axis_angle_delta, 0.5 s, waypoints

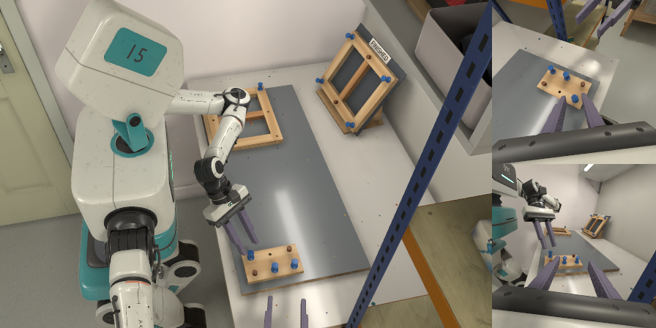R 389 -323 128, 25 95 -21, 97 -25 0, 70. L 326 -121 89, 33 -43 -84, -79 -61 0, 38. Base. Camera 213 -773 1230, 10 63 -77, 99 -16 0

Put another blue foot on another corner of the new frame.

left position: 0.6 -0.9 -2.6
base: 0.0 0.0 0.0
